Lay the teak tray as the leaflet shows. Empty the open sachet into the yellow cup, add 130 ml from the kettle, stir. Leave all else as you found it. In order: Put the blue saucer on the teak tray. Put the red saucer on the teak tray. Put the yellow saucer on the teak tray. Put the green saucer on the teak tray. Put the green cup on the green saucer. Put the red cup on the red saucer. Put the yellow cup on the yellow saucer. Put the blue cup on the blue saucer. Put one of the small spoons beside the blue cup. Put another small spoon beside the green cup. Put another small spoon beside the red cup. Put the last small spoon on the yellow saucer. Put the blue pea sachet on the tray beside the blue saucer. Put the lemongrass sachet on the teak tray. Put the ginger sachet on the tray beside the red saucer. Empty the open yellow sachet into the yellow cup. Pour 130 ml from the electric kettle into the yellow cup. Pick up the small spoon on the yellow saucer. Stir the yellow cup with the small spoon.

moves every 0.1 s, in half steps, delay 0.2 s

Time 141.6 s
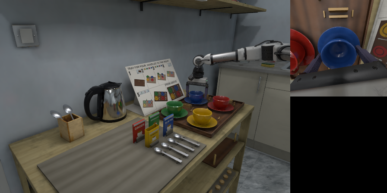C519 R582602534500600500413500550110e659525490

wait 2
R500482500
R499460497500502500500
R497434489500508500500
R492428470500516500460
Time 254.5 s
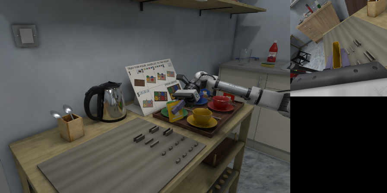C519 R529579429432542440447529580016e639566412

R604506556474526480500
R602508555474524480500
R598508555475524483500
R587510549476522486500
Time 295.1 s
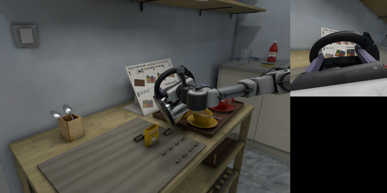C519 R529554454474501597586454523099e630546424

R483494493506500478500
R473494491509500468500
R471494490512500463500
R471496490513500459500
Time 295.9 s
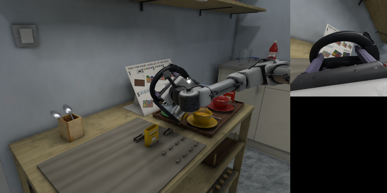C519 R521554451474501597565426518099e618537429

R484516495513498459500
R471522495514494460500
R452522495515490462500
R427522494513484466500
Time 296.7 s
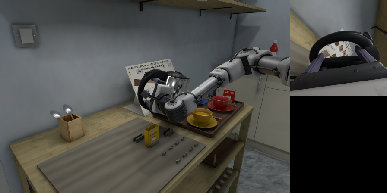C519 R503563450464499593521403507099e599527432

R390512503508474482500
R390510510508472486500
R391508513507472488500
R396510523507476488500
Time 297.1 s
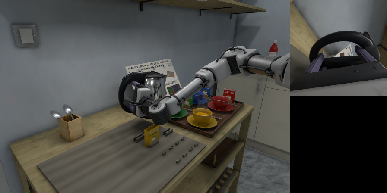C519 R481567450448500586509400505099e586526431

R401510530508480491500
R412514544507484492500
R420516550506488494500
R431518559
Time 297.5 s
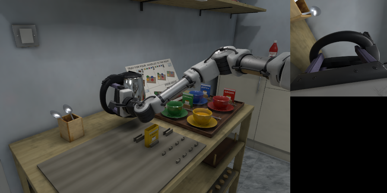C519 R459570454433500575503400503099e576527428

R435518564503498495500
R441518565
R446518565
R460524553505502496500
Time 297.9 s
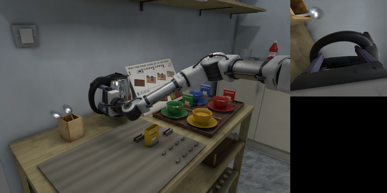C519 R443575466428500570502400502099e565532424

R473530538
R489534519
R498532508
R503526502
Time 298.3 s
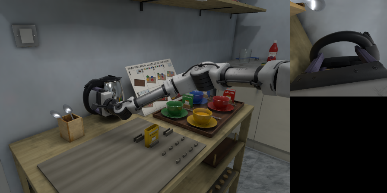C519 R434582476427501569501400502099e555540418

R503518502
R502512501
R502510501
hold
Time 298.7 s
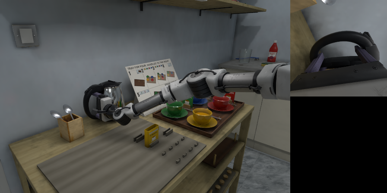C519 R433589477428501569501400503099e552545415

hold
hold
hold
hold
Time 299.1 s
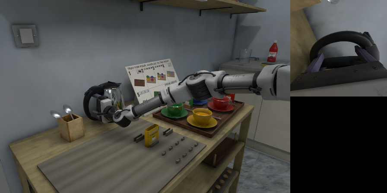C519 R433590477428500569501400500099e552546414

hold
R502500504501500498460
R504498505500500500490
R503498506498500499490
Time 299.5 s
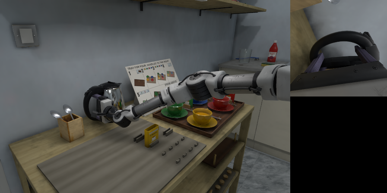C519 R433590477428500569501400500099e552546414

R502498504498500499490
R501498503
R497496498501500498460
R493494496
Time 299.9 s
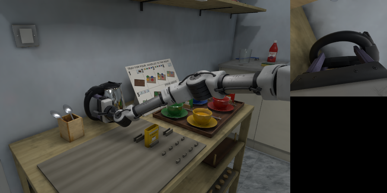C519 R434590478428500569501400500089e552546414

R494496494500500500500
R496498495
hold
hold
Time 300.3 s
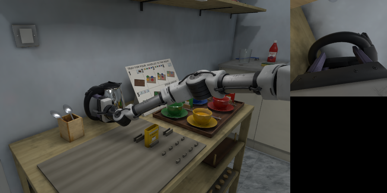C519 R433589478428500570500400500079e551546414

hold
hold
hold
hold
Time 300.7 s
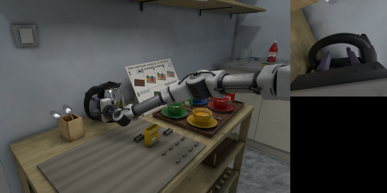C519 R433589477428500570500400500049e551546414

hold
hold
hold
R510498487494500494500
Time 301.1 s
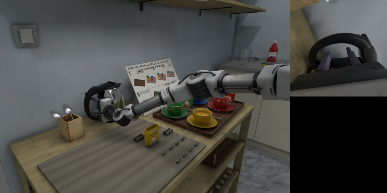C519 R433589477428500570500400500049e551546414

R522498474488500488500
R533494464482500483500
R536494458483500481500
R536478458486500485500
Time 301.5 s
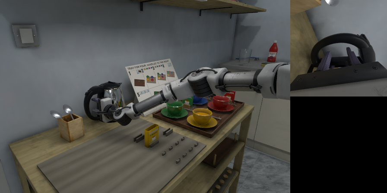C519 R435589475428505569497400504049e555543417

R537462461490500489500
R532434470
R525416477
R513400486
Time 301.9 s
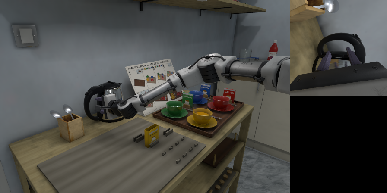C519 R442585467430519568486402514049e563531424

R505392496
R500392500
R500402500
R500426500
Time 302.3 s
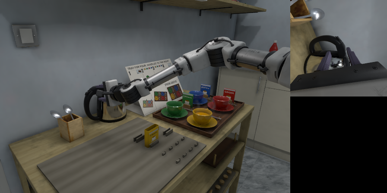C519 R446566464430520568486402515049e569516426

R500448500
R498474499
hold
hold
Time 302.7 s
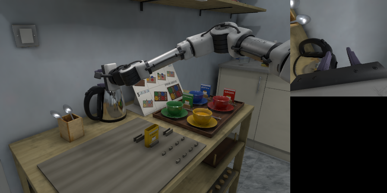C519 R446550464430520568486402515049e571505425

hold
hold
hold
R503500502500498500500
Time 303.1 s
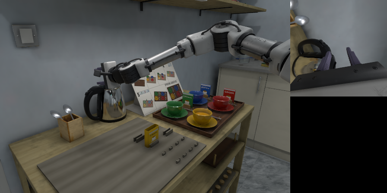C519 R446549464430521568486402515049e571504424

R506498506496498502500e509492501
R512496512493496508500e516494505
R517496515490496513500e527500509
R526498520485494517500e540508514
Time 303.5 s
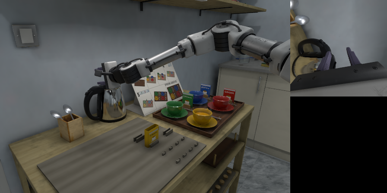C519 R446549464429521568486402515049e572504425

R533498524483492520500e551510516
R542498527480488523500e563506516
R551498528475488523500e573504515
R561500526471486522500e580510514
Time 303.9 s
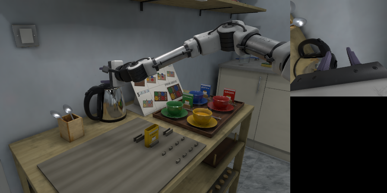C519 R451548468424518563496403524049e579504427

R570502523468486523500e591512511
R583508521465484521500e600514507
R592512517461484519500e606516502
R601516513457486514500e612516494
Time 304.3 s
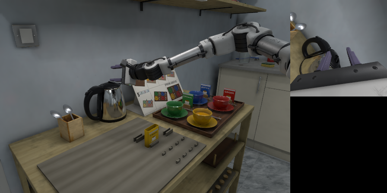C519 R463548473416517552509410543049e595506430

R613524508456488509500e615516486
R623530504454490503500e617516478
R632536501452494500500e618516469
R640542498450500494500
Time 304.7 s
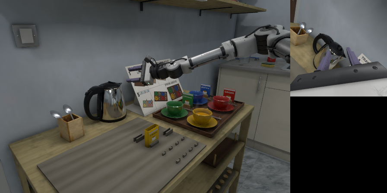C519 R483551476410521539512427568049e617508429

R648550496451506488500e613518453
R652552494451512485500e608516445
R655556493453518482500e603518439
R657554492457522479500e597518434
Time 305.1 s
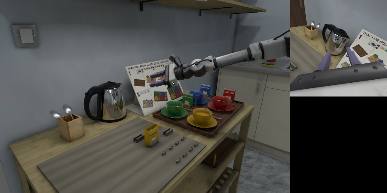C519 R511560475411535529510454588049e641511421

R659554493459528479500e587512430
R656550494462534478500e579510428
R650546493465536477500e568512431
R643540493471538478500e561514431
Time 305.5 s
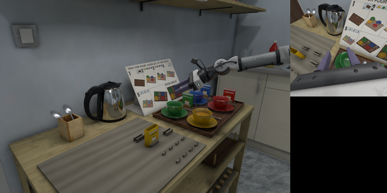C519 R543571474421555528520481596049e661514408

R634536493474538480500e552512435
R621530492478538482500e540506443
R607524491483536485500e532502449
R590518492487530486500e529504454
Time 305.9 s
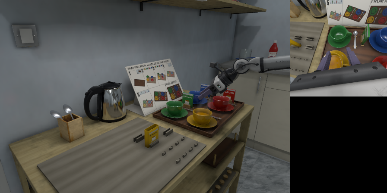C519 R572579472438572533544496590049e674517394

R574512492490524489500e521504464
R556510496493520492500e516504472
R534508497496514495500
R515502497
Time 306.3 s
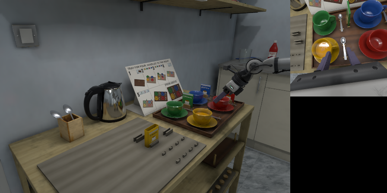C519 R592583470453580537562500578049e680518384

hold
hold
R499500502
hold
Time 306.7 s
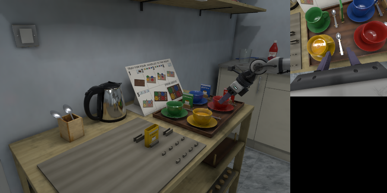C519 R597584470457582538567500574049e681518382

R500504500500500500470
R498512499
R500524500
R500536500
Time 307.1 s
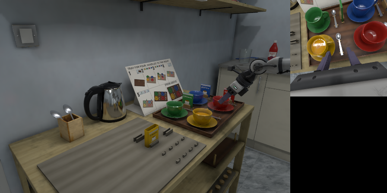C519 R597584470457582538567500574049e681518382

R500542500
R500538500498500499500
R502528501
hold
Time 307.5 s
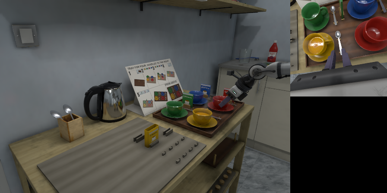C519 R596590470457582538567500575019e681521383

R500504500
hold
hold
hold
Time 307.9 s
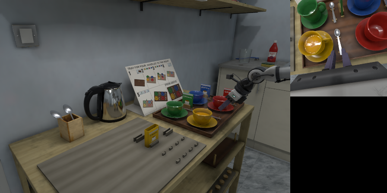C519 R596594470457582538567500574019e681523384

hold
hold
hold
hold
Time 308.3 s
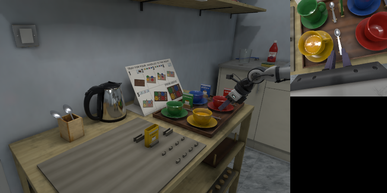C519 R596594470457582538567500574019e681523384

hold
R496516507
R490532513
R485546517
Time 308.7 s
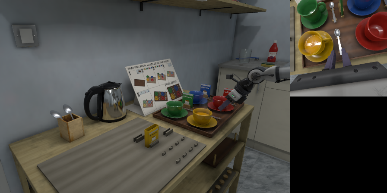C519 R596594470457582538567500574019e681523384

R486548520
R488544516
R490534513
R490528508
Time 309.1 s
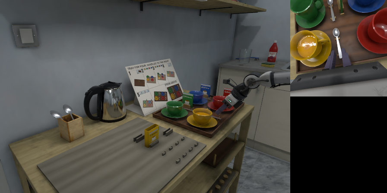C519 R594602473457582537567501575019e678528388

R493524505
R496516502
hold
hold
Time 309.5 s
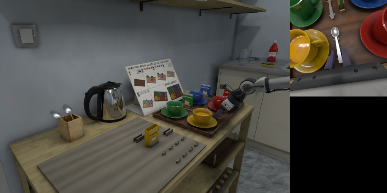C519 R592608475457582537567500575019e676532391

R500500500500500500480
hold
hold
hold
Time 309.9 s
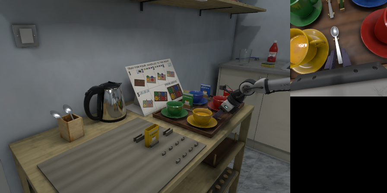C519 R592609475457582538567500575019e676532391

hold
hold
hold
hold
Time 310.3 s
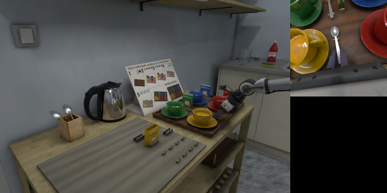C519 R592609475457582538567500575010e676532391

hold
hold
hold
hold
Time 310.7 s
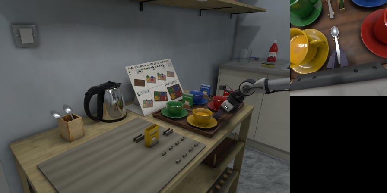C519 R592609475457582538567500575010e676532391

hold
hold
hold
R500480500
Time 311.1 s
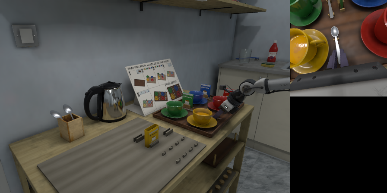C519 R592609475457582538567500575010e676532391

R498458499498502499500
R494434494489510496500
R490422489479516492500
R483414485469524489500
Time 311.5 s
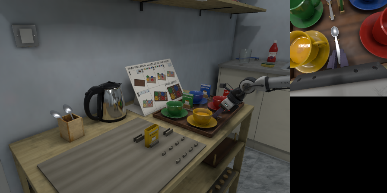C519 R592605475458582538567500574010e676530391

R481414482461528487500
R477416480455532485500
R475420476453534486500
R471434474451536485500
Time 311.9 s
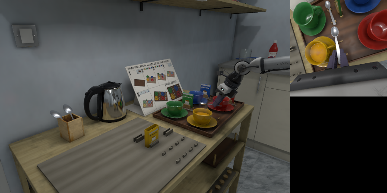C519 R589589473469591526578509562010e672515397

R468448472449538484500
R466464471447538483500
R464476470448538481500
R465484468448538481500
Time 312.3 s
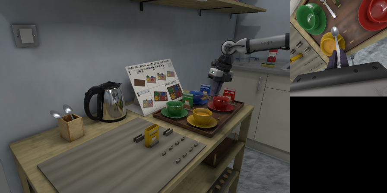C519 R584575467482598500592517536010e659502407

R463486469447538483500
R461492468447538483500
R462496471452536483500
R467498476461528487500
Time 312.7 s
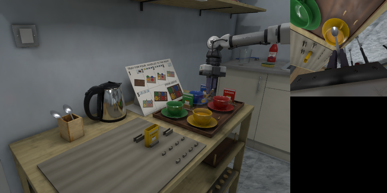C519 R577571461490594468599512504010e645501417

R477498484473520491500
R487500490486510496500
hold
hold
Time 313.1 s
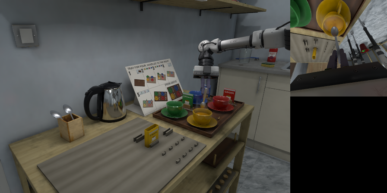C519 R570570456489583445598500481010e636505423

hold
hold
hold
hold
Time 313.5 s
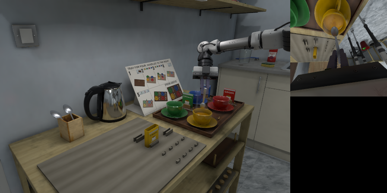C519 R569570456488582443598500480010e635505423

hold
hold
hold
hold
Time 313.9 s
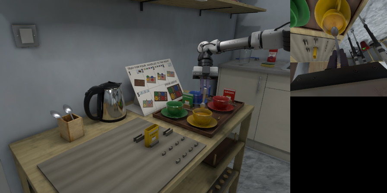C519 R569570456488582444598500480010e635505423

hold
hold
hold
hold
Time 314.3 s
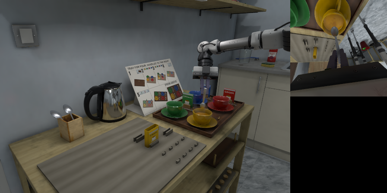C519 R569570456488582444598500480010e635505423

hold
hold
hold
hold
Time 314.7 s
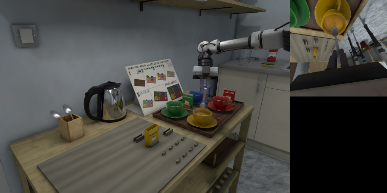C519 R569570456488582444598500480010e635505423

hold
hold
R501516498
R502532497
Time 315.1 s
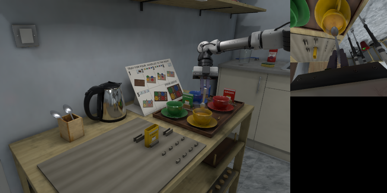C519 R569570456488582444598500480010e635505423

R504546498
R501548498
R500550500
R499546502
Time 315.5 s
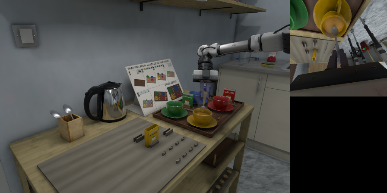C519 R570576455489582443598500480010e636508423

R501528510
R500510516
R484500512
R469500498
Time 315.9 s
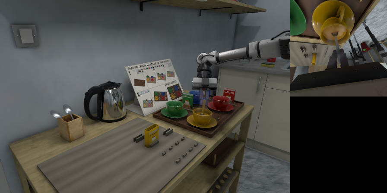C519 R570584456488582443598500480010e635513424

R478500473
R505500459
R536498470
R549498496
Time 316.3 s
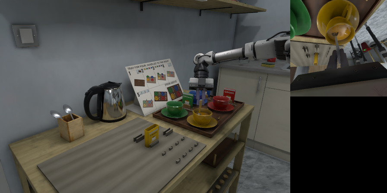C519 R566585455489582443598500480010e633513425

R537500528
R512502547
R477502540
R457500519
